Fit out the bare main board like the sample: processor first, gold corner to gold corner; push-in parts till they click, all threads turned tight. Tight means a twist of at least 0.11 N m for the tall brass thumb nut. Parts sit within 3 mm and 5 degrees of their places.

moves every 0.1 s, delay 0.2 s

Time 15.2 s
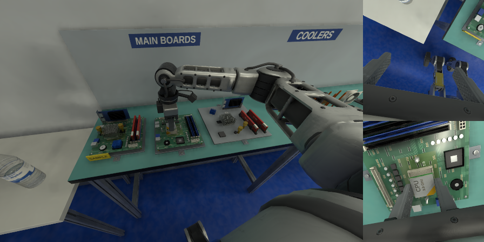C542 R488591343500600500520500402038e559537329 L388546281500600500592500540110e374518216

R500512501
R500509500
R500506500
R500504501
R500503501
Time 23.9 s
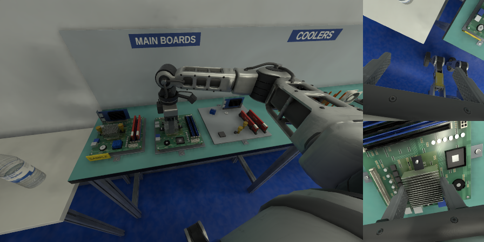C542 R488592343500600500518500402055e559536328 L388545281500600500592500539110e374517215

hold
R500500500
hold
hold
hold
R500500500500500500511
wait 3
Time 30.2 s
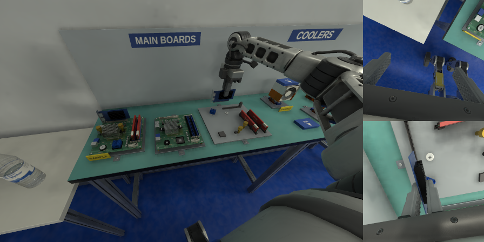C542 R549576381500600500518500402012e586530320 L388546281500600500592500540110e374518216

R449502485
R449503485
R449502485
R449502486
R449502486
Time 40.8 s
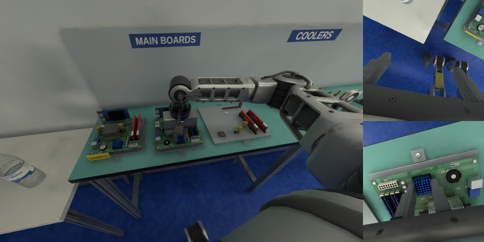C542 R498596330499600501402500482026e570541326 L387546282500600500592500540110e374518216

R500498500
hold
hold
R500500500500500500500
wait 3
R500500500500500500510
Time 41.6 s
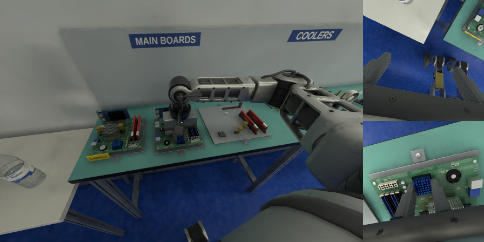C542 R498595329500600501402500482026e570540325 L388545281500600500592500539110e374517215

R500500500500500500508
hold
hold
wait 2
R501496500
R503485502499500499500
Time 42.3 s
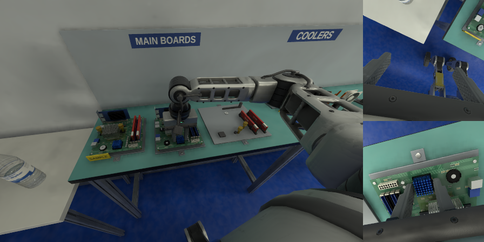C542 R498595329500600501402500482034e570540325 L388545281500600500592500539110e374517215

R510480508
R525486520500499500500
R538494530500498500500
R542500533
R542504533500498500500
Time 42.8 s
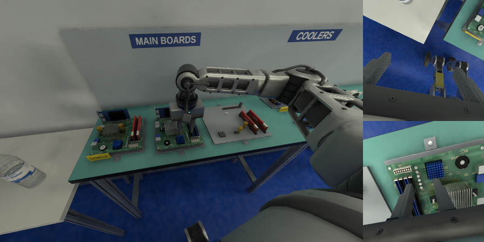C542 R506589335500600500402500481034e575536324 L388545281500600500592500539110e374517215

R542505533
R543505534500499500500
R543504534500498500500
R543504533
R542504533501498500500
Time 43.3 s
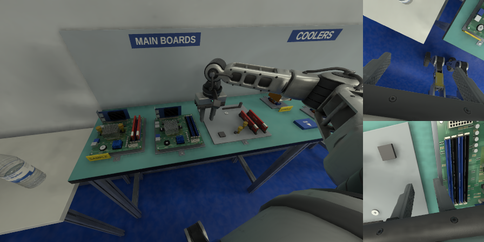C542 R529590353500600500403500478034e590536316 L388545281500600500592500539110e374517215

R542505534
R542506533500498499500
R538508530
R528510522501499500500e499499501
R517510513501499500500
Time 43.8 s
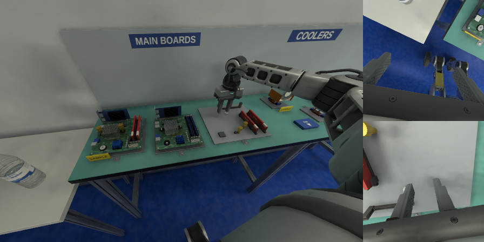C542 R553593372500600499403500474034e595536313 L388545281500600500592500539110e374517215

R507505506
hold
hold
hold
hold
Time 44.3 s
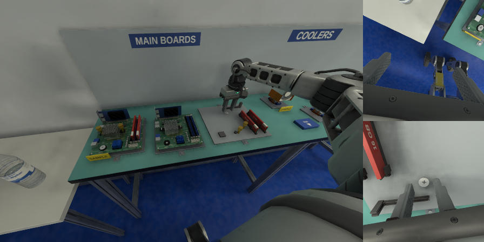C542 R559597378500600500404500473034e594537314 L387546281500600500592500540110e374518216

R500506500
R499511500
R499511500
R500507500
hold
hold
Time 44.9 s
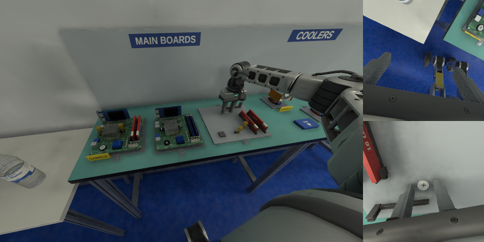C542 R559601378500600500404500473034e593538315 L387546281500600500592500540110e374518216

R499500500500500500465
hold
R500500500
hold
hold
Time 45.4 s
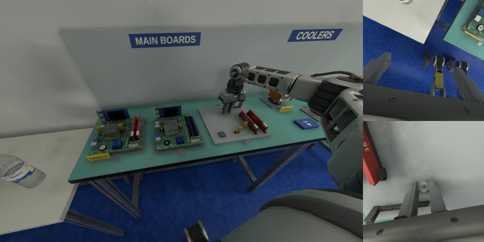C542 R559601378500600500404500473018e593538315 L387546281500600500592500540110e374518216

hold
R497490498
R491481494
R479481485500501500500
R467485477
R460489473499501500500
R459493471499502500500
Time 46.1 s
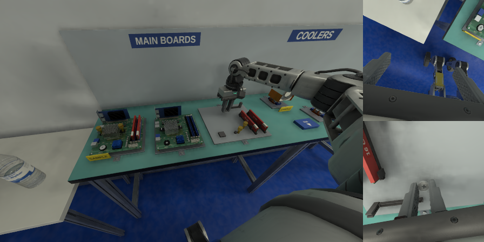C542 R554595374500600501403500474018e594537314 L387546281500600500592500540110e374518216

R459494471
R458494472
R458494472500501501500e485497510
R459494472
R459494472500501500500
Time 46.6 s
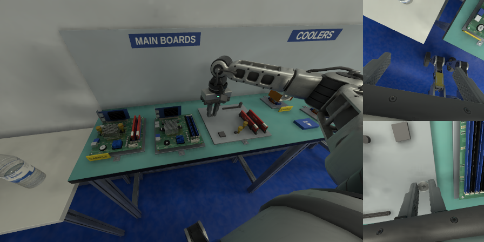C542 R532591359500600500403500476018e590537317 L387546281500600500592500540110e374518216

R459494472499502500500
R459494472
R459494471500501500500
R458494471500501500500
R459496472
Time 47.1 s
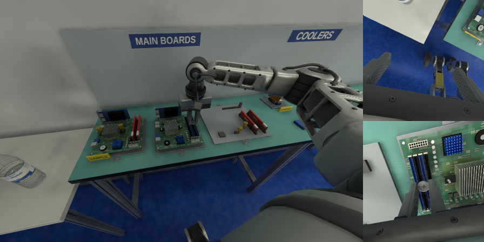C542 R509587342500600500402500479018e578535323 L388545281500600500592500539110e374517215

R461504474500501500500
R466514477500502500500e468503506
R478520485e480508502
R490519494500501501500e492509500
R497512498
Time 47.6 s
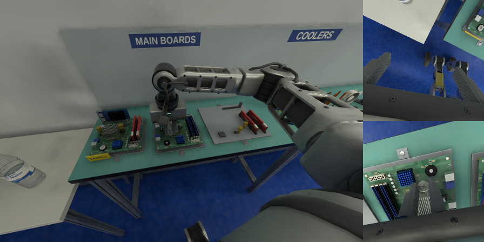C542 R487588327501600500402501481018e559536328 L388545281500600500592500540110e374518215

R500505499
hold
hold
R501504501
R501508501
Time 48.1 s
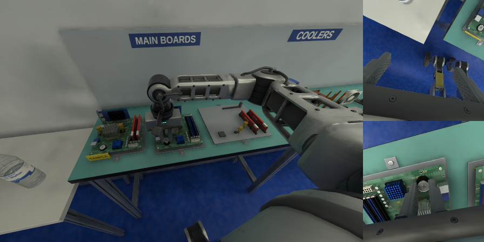C542 R484594326500600500402500482018e557539329 L388546281500600500592500540110e374518216

R500508501
R500505500
hold
hold
hold
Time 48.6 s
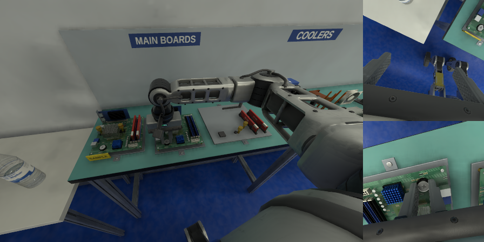C542 R485597326500600500402500482018e557541328 L387546281500600500592500540110e374518216

R500500500500500500510
R500500501500500500506
hold
R500500500
R500498499
R500495499
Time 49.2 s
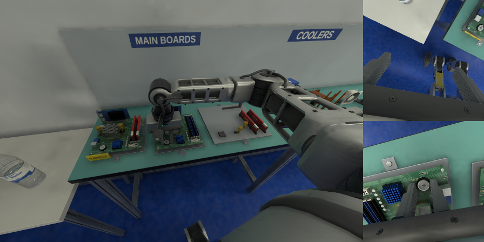C542 R485597327500600500402500482024e557541328 L387546281500600500592500540110e374518216

R500495500
hold
hold
R500500500500500500476
hold
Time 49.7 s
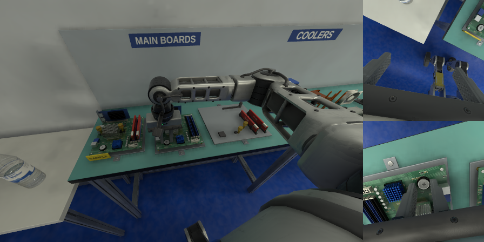C542 R485595326500600500402500482024e557540329 L387546281500600500592500540110e374518216

hold
hold
hold
R500503500
R500507500
R501509500
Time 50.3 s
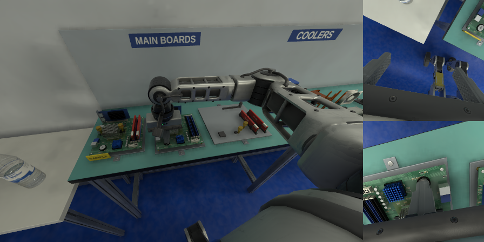C542 R485595326500600500402500482000e557540329 L387546281500600500592500540110e374518216

R502510500
R503513499
R503516499499500499500
R503517499
R503516499
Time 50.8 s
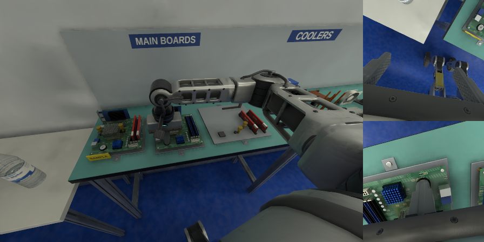C542 R485596326499600501402499482000e557540328 L388545281500600500592500539110e374517216

R502512499
R502506500
R501502500
R500498500
R500497500
hold
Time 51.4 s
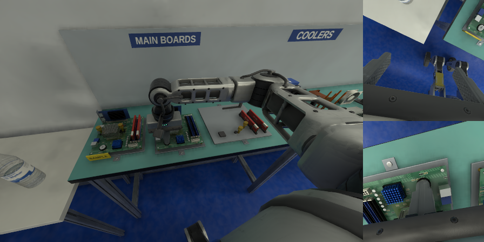C542 R485597326500600500402500482000e557541328 L388546281500600500592500540110e374518216

hold
hold
R507491501500495500500
R517483504500488500500
R532484507500479500500
R545490509500470500500
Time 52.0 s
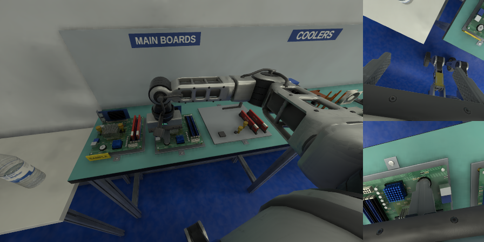C542 R486594326500600500402500479000e558540328 L387546281500600500592500540110e374518216

R551494511500468500500
R553496511500470500500
R553497511500472499500
R553498511500472499534
R552498511500471500500
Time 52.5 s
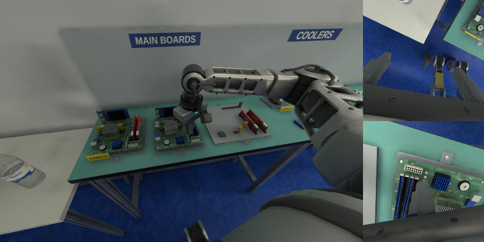C542 R510589332499600500425500434000e581536322 L387546281500600500592500540110e374518216

R553497511500471500500
R553497511500472499500
R552497511500471499500
R552498511500469500500
R549500510500468500500
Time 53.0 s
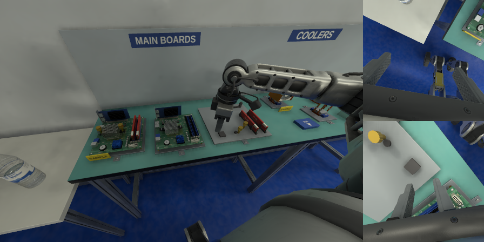C542 R539587338500600500469500405034e604534306 L387546281500600500592500540110e374518216

R538504507500475499500
R525507505500485499500
R512506503500493499500
hold
hold
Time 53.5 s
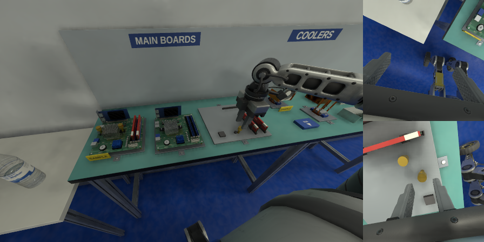C542 R562588342500600500517500401034e614532292 L387546281500600500592500540110e374518216

R500500500500500500500
R500500500
R500501500
R499509500
R499516500
R500515500
R500509500
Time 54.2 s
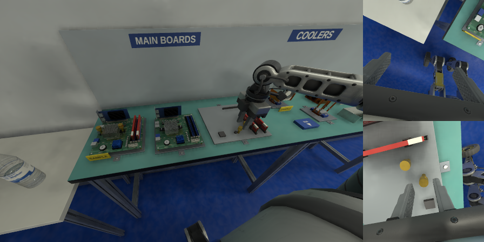C542 R563590343500600500519500402034e614532292 L387546281500600500592500540110e374518216

R500504500
hold
hold
R500500500500500500493
hold
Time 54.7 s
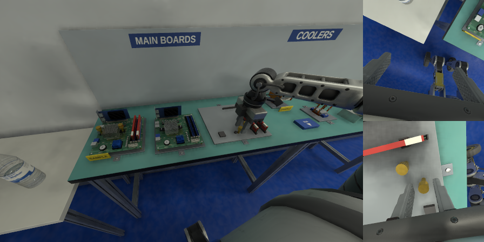C542 R563595343500600500519500402034e614533292 L388546281500600500592500540110e374518216

hold
R500500500500500500493
hold
R500500500500500500493
hold
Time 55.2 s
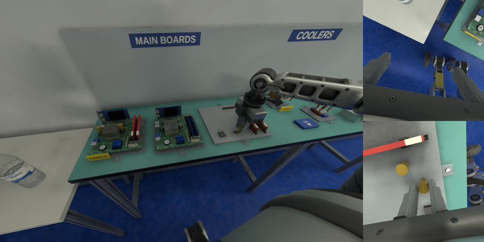C542 R563595343500600500519500402020e614533292 L387546281500600500592500540110e374518216

R500500500500500500494
hold
R500500500500500500494
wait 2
R495490500500495500500
R488481500500488500500
R476481500500477500500
R466485499500468500500e486499523
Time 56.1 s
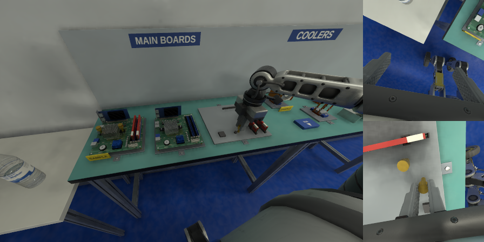C542 R561592343500600500524500403016e614533293 L387546281500600500592500540110e374518216

R457488500500465500500e479499529
R452490500500464500500e474500532
R451491500500464500500
R450490500500465500500
R450490499500465501500
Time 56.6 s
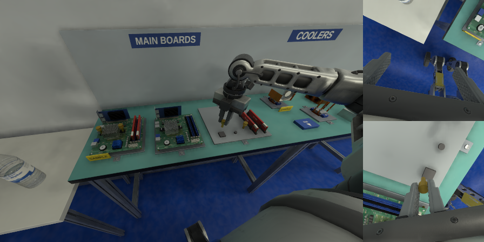C542 R540584342500600500576500435016e604532305 L388545281500600500592500539110e374517215

R450491499500464501500
R450491500500464500500
R450490500500465500500
R450490499500465500500e455494519
R450491499500464500500e454493516
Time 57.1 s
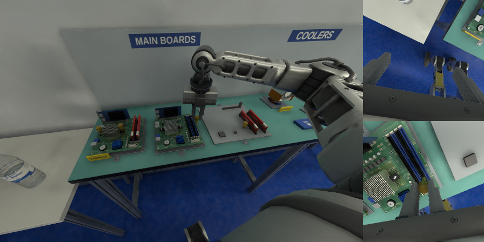C542 R512579341500600500600500499016e583532321 L388545281500600500592500539110e374517215

R451492500500464501500e454494511
R454495500500464501500
R460504500501463501500
R468512500501464501500
R481518500500471500500
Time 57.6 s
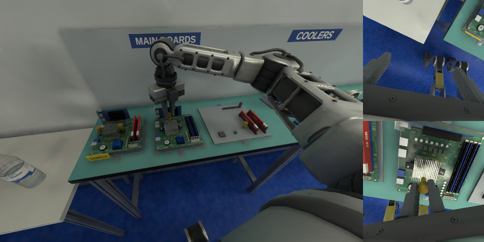C542 R485575341500600499578500563016e558529328 L388545281500600500592500539110e374517215

R492519500500480500500
R498512500501490500500
R500504500500497500500
hold
R500500500
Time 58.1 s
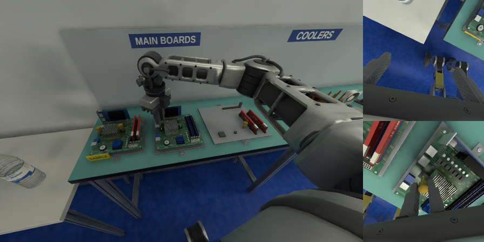C542 R478583341500600500547500588016e549533329 L388545281500600500592500539110e374517215

R500500500500499500500
R500501499500497499500
R500502499499494498500
R500503500499492497500
R500504500499491497500
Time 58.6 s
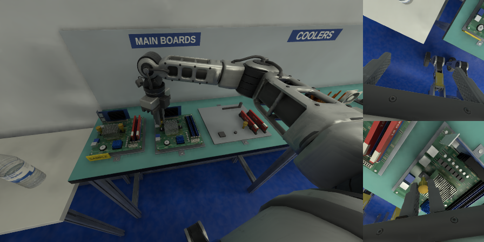C542 R478583341501600499544500590016e548533329 L388545281500600500592500539110e374517215

R500504500499493497500
R500504500499496498500
R500506500
R500507500500503500500
R500505500500523501500
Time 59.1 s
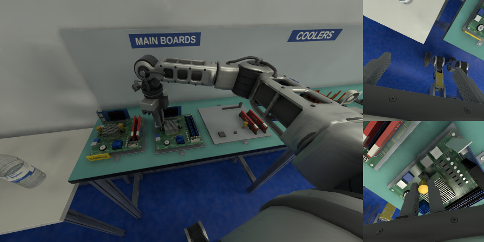C542 R478585341506600498533500594016e545533329 L388545281500600500592500539110e374517215

R500502500500544501500
R500501500500553500500
R500501500500555500500
R500501500500555500500
R499501500500554500500
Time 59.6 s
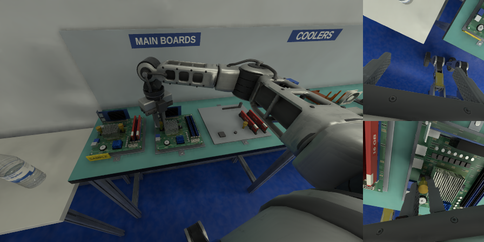C542 R478587341503600495583500555016e546535329 L388545281500600500592500539110e374517215

R499501500500554500500
R500501500500555500500
R500501500500555500500
R500501500500554500500
R500501500500554500500
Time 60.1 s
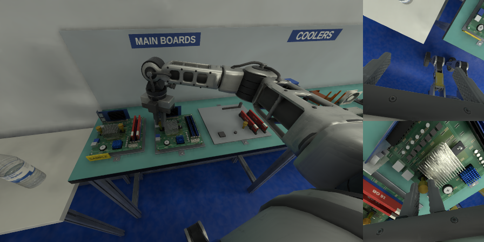C542 R478587341497600495590500455016e549536329 L388545281500600500592500540110e374517215

R500501500500555500500
R500501500500555500500e504498500
R500501500500554500500
R500501500500554500500
R500501500500555500500
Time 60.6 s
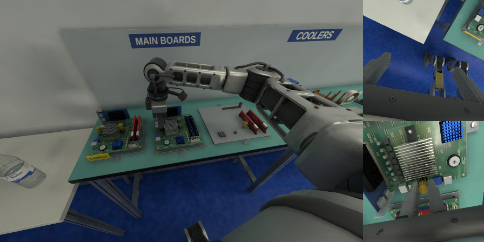C542 R478587341494600500507500400016e552537328 L388545281500600500592500539110e374517215

R500501500500555500500
R500501500500554500500
R500501500500554500500
R500501500500555500500
R500501500500555500500
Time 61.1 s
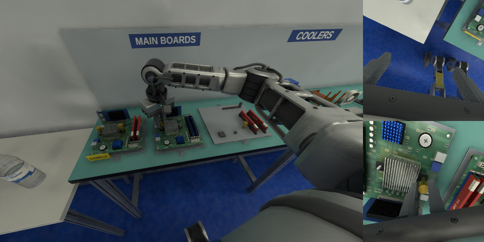C542 R478587341497600505418500443016e551537328 L388545281500600500592500539110e374517215

R500501500500554500500
R500501500500554500500
R500501500500555500500
R500501500500555500500
R500501500500554500500
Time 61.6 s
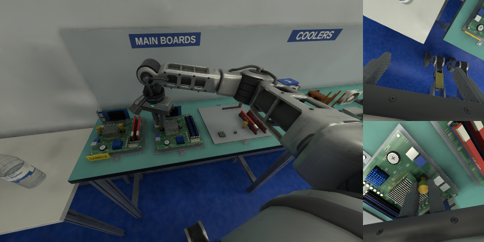C542 R478587341503600505410500543016e548538328 L388545281500600500592500539110e374517215

R500501500500554500500
R500501500500551500500
R500501500500532500500
hold
hold
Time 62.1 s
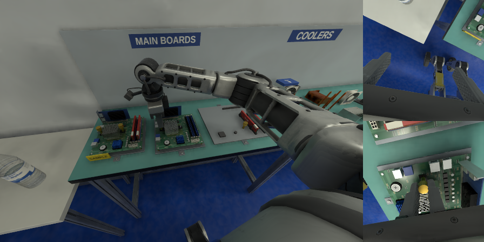C542 R478587341506600501484500599016e545541328 L388545281500600500592500539110e374517215

R500501500500500500500
hold
R500501500500496500510
R500501500500476500509
R500501500500456500500
R500499500500447500500
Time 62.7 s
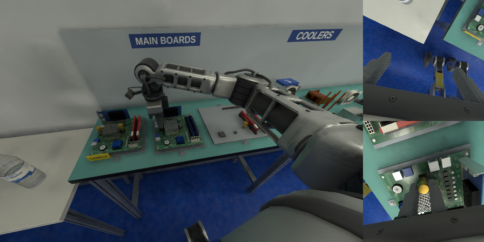C542 R478587341506600501481500598026e545541328 L388545281500600500592500539110e374517215

R500499500500446500500
R500500500500446500500
R500500500499445501500
R499500500499445501500
R500500501499446500500
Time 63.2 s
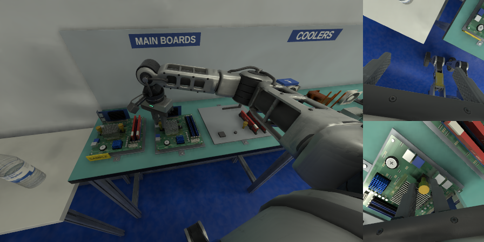C542 R478587341502600505407500537025e547539328 L388545281500600500592500539110e374517215

R500500500499446499500
R500500500499446499500
R500500500499446500500
R500500500499445500500
R500500500500445499500
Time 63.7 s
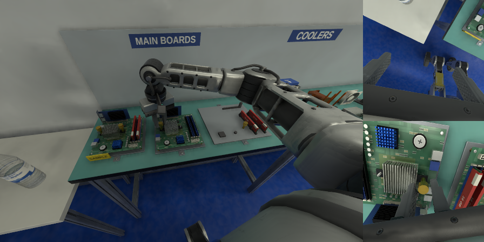C542 R478587341498600503421500439025e549538328 L388545281500600500592500539110e374517215

R500500500500446499500
R500500500500446499500
R500500500500446499500
R500500500500445499500
R500500500501445499500
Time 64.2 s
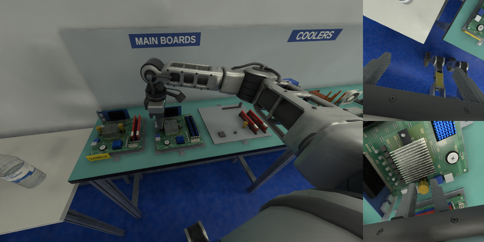C542 R478587341498600500513500401025e550537328 L388545281500600500592500539110e374517215

R500500500501446499500
R500500500500446499500
R500500500500446500500
R500500500500446500500
R500500500500445500500
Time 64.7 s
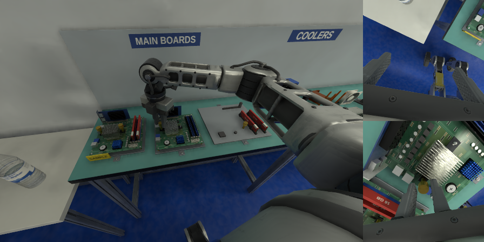C542 R478587341500600500592500461025e549536329 L388545281500600500592500539110e374517215

R500500500500445500500
R500500500500446500500
R500500500500446500500
R500500500500446500500
R500500500500453500493
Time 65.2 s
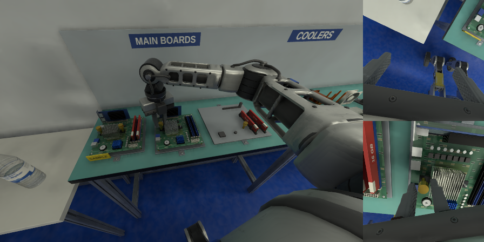C542 R478587341500600500580500560025e549535329 L388545281500600500592500539110e374517215

R500500500500491500500
R500500500500533500493
R500500500500551500500
R500500500500554500500e500498500
R500500500500555500500
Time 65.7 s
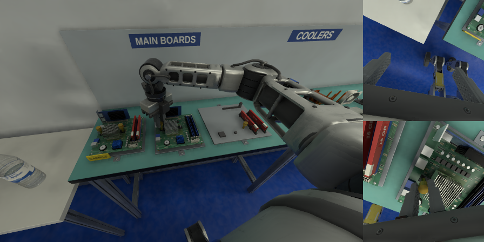C542 R478587341500600500571500571016e549535329 L388545281500600500592500539110e374517215

R500500500500555500494
R500500500500555500500
R500500500500554500500
R500500500500554500500
R500500500500555500500
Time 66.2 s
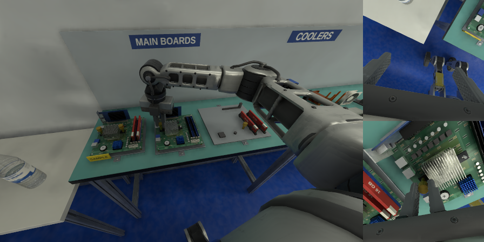C542 R478588341500600500597500475016e549536329 L388546281500600500592500539110e374518215

R500499500500555500500
R500499500500554500500
R500499500500554500500
R500499500500555500500
R500499500500555500500
